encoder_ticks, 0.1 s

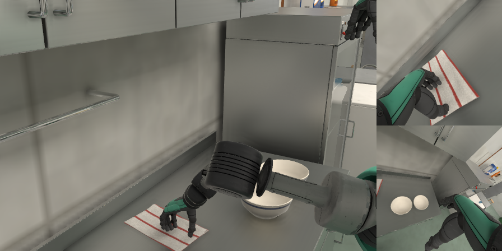R joints 159 1 -92 46 -71 105 -133, 429 30 1426, 0 0 -100, 100 0 0, 96, tips 15 -12 123, 21 106 124, 4 106 125, -13 107 122, -28 104 102. L joints -40 117 16 93 64 -38 79, 541 494 849, 0 0 -100, -82 -57 1, 52, tips 15 -13 124, 21 -80 125, 4 -80 125, -12 -81 122, -27 -83 109. Torso joints 233. Camera -458 731 1548, 91 -24 -33, -25 -97 0
3854,2057,998,2567,1238,3242,532,96,15,-12,123,21,106,124,4,106,125,-13,107,122,-28,104,102,1594,3375,2231,3109,2775,1619,2944,52,15,-13,124,21,-80,125,4,-80,125,-12,-81,122,-27,-83,109,233

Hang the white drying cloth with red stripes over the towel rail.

3854,2057,998,2567,1238,3243,532,96,15,-12,123,21,106,124,4,106,125,-13,107,122,-28,104,102,1579,3376,2233,3105,2765,1627,2956,52,15,-14,124,21,-81,125,4,-80,125,-12,-81,122,-27,-83,109,233
